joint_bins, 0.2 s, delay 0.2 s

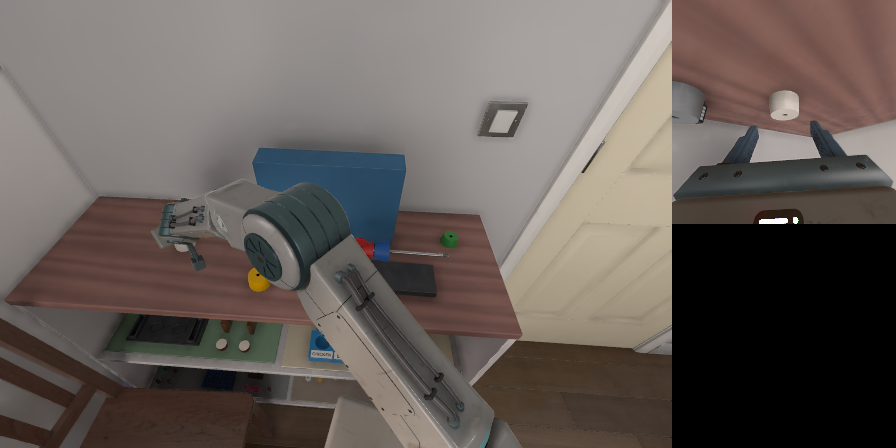R joints -61 52 10 73 -54 16 54, 397 710 911, 39 59 -71, -84 55 -1, 74. Torso joints 480. Base. Head 17 46. Camera 0 174 1493, 67 21 -72, 30 -96 0

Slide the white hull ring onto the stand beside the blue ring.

132 138 137 119 110 132 139 171 128 128 128 128 128 128
